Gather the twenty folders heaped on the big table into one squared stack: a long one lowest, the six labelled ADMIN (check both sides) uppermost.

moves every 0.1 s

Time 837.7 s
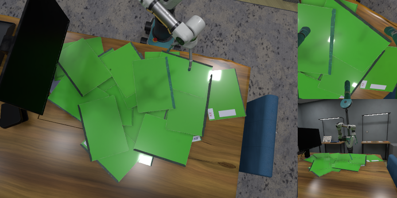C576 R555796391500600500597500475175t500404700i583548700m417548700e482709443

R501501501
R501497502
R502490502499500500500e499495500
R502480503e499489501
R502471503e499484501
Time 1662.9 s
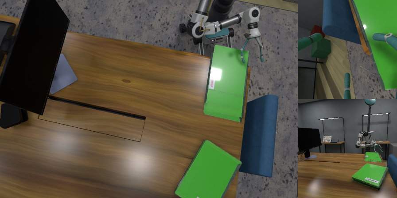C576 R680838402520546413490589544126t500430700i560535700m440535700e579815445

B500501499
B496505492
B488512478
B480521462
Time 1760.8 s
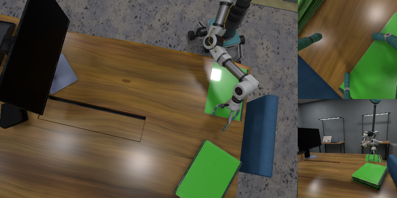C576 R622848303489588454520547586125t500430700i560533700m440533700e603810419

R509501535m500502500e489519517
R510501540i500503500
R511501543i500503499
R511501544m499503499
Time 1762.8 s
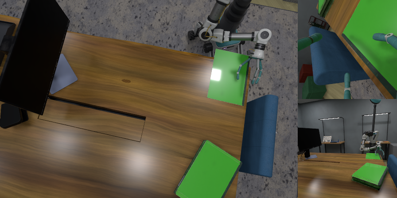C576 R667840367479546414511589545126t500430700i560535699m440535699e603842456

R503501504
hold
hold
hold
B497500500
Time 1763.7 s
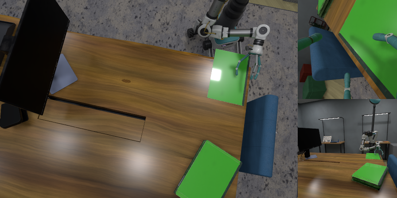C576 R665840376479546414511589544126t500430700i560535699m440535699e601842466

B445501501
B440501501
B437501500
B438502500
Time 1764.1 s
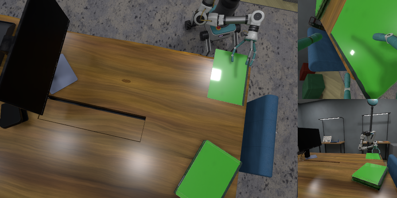C576 R660840402480546413511589544126t500430700i560535699m440535699e596842491

B442502500
B448501500
B456501500
B467501501
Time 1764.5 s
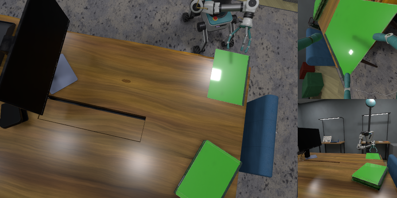C576 R655840425480546413511589544126t500430700i560535699m440535699e591842514

B479500500
R501501499500500501500
hold
hold
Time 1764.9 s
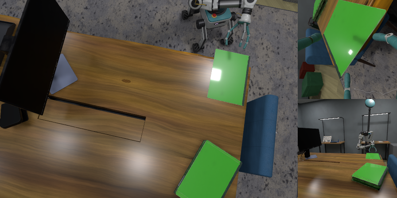C576 R653840430480546413511589544126t500430700i560535699m440535699e589842519

hold
hold
hold
hold
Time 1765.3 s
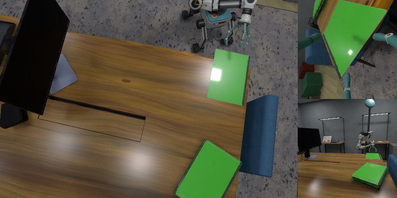C576 R653840429479545413510589544126t500430700i560535699m440535699e589842519

R500512502496500501500t500504499i494496500m505497500
R500524503492500502500t500510499i490494500m510494500
R499536503489500503500t500511500i489493500m511494500
R498538502488500503500t500513500i489493500m511494500
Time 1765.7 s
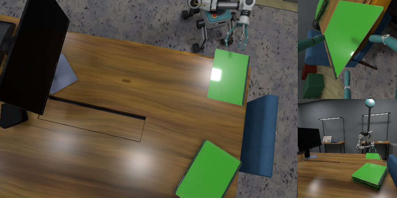C576 R653846430478539410509592538106t500439699i551530699m449530699e587842522

R497531495490500502500t500513500i489494500m511494500
R496521488493500501500t500512500i489494500m510494500
R495511482496500501500t500512500i489494500m510494500
R495505479t500504500i495497500m505497500
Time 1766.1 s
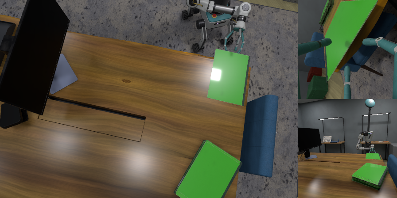C576 R651854426477530407507595529076t500455699i538522699m461523699e584842523

R495501478t500515498i482489497m519489497
R495499479t500503500i498499500m503498500
R496497482t500510499i488493498m511493498
R497494487t500496501i507504502m493504502
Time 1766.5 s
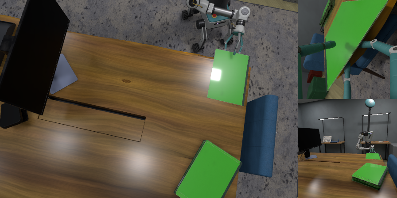C576 R650854419477529407507596529055t500464699i528516698m471517699e584841520

R499491492m495503501
R500490497
hold
R500496501
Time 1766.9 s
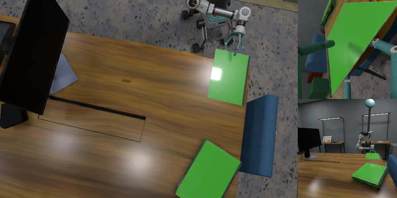C576 R649851417477530407507596529064t500461699i533519700m467520700e584840519

hold
Ri501500500
hold
hold
Rt500511502
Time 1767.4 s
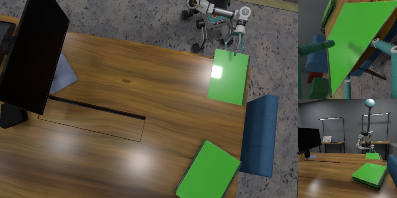C576 R649850417477529407507596529065t500461699i534520700m467520700e584840519

Rt500518498
Rt500522495
Rt500521494
Rt500520493
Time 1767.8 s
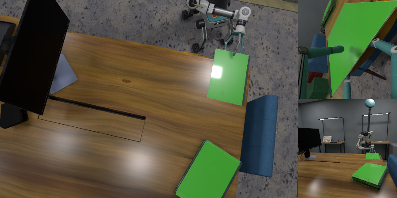C576 R649850417477529407507596529047t500489695i534520700m467520700e584840519

Rt500517495
Rt500516495
Rt500514496
Rt500513496
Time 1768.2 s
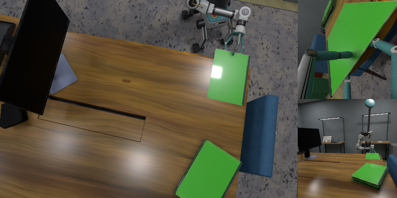C576 R649850417477529407507596529045t500509688i534520700m467520700e584840519

Rt500513495
Rt500514494
Rt500514493
Rt500515491
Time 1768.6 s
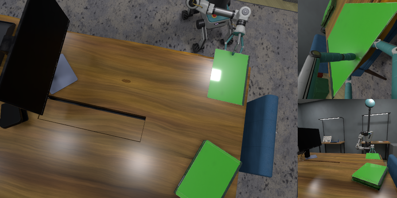C576 R649850417477529407507596528053t500516687i534524700m466524700e584840519

Rt500517490
R501497501t500517488
R501490501t500518488m501495500
R501478501499500500500
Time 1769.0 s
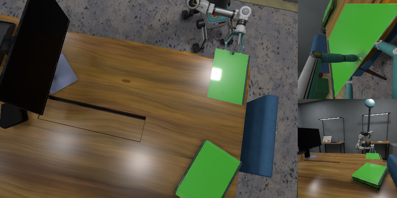C576 R649848417478529407507596529059t500520684i534527700m466527700e584840518

R500466499496500501500
R498458490495501501500
R495455473495504501500
R492456457496506501500
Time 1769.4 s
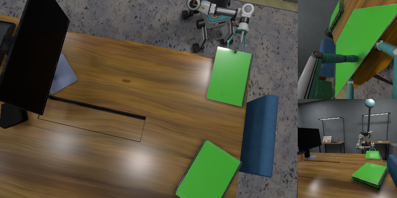C576 R648834411475525406507597524062t500521684i535529700m466530700e585838514

R490458446496508501500e519482461
R489459441497508501500
R488460440497509501500
R488463438498509501500
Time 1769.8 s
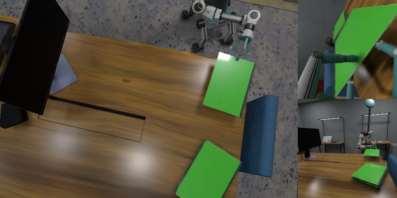C576 R643821391465522409508598521062t500522683i535529700m466530700e592832501

R488468436498509500500
R487478433498509500500
R486491431499509500500
R487504432499509501500
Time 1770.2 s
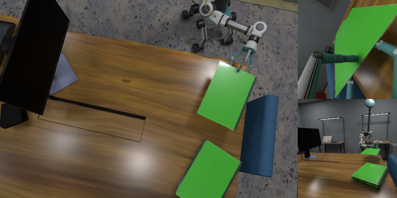C576 R638814368455521413510598519062t500522683i535529700m466530700e603823489

R487513435499509501500
R489517444499508500500
R491515457499506500500
R494510472
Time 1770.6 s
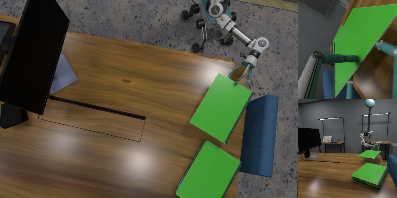C576 R634819350447521418511598517062t500522683i535529700m466530700e616814481

hold
hold
R500501500
hold
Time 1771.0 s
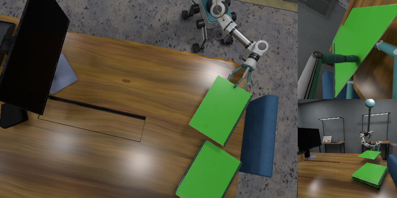C576 R633820347447521418512598517062t500522683i535529700m466530700e618813479

hold
hold
hold
B502499500
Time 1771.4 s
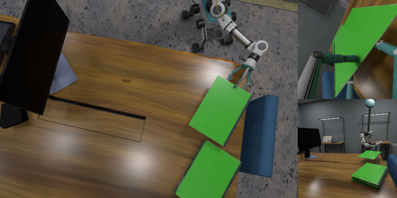C576 R633820347447521418511598517062t500522683i535529700m466530700e618813480

B508496500
B517492500
B526487499
B534483499
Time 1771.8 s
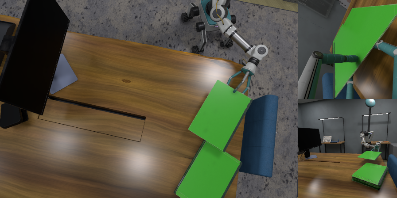C576 R631820338447520418511598517062t500522683i535529700m466530700e616813472

B541480500
B548477500
B553475499
B557473499
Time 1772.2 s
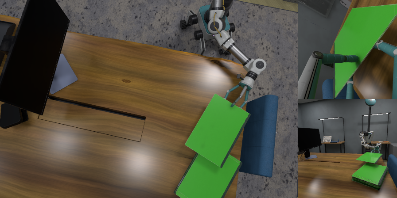C576 R626820314447521418512598517062t500522683i535529700m466530700e611813450

B559472499
B560471499
B560471499
B560472500
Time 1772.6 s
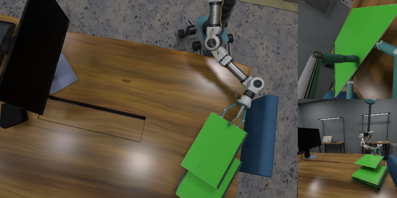C576 R619820285447521418512598517062t500522683i535529700m466530700e605813421

B557473500
B553475499
B547477499
B541480499
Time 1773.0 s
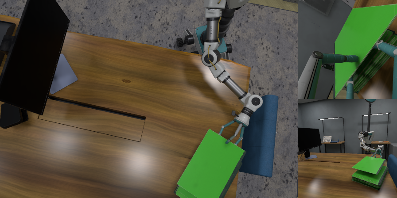C576 R613820261447521418512598517062t500522683i535529700m466530700e599813396

B534483500
B526488500
B518492500
B509496500
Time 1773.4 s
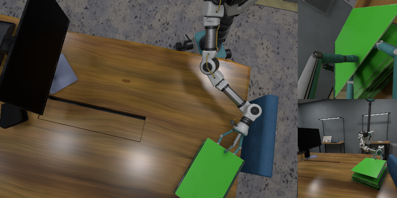C576 R611820250446521418512598517062t500522683i535529700m466530700e597813383

R502498502
hold
hold
hold
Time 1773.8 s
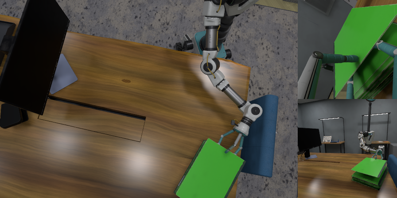C576 R611820250447521418512598517062t500522683i535529700m466530700e597813382

hold
hold
hold
hold
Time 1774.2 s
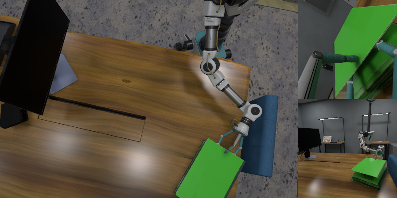C576 R611820250447521418512598517062t500522683i535529700m466530700e597813382

R503508501
R505516501500500500500
R507523500
R506524500500500500500
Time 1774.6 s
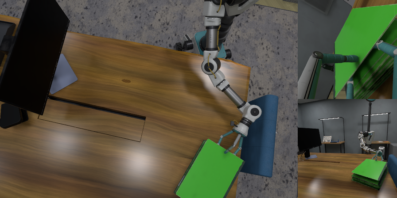C576 R612825249446521418512598518062t500522683i535529700m466530700e598813382

R504521501500500500500
R503517501
R501511501
hold
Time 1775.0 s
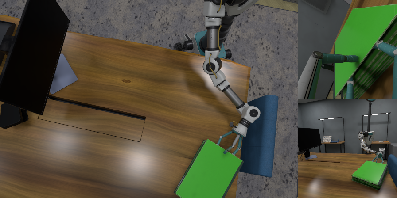C576 R613831249447522418512598518062t500522683i535529700m466530700e601814383

hold
R501500502
hold
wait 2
Rt500485509i503502500m495503500
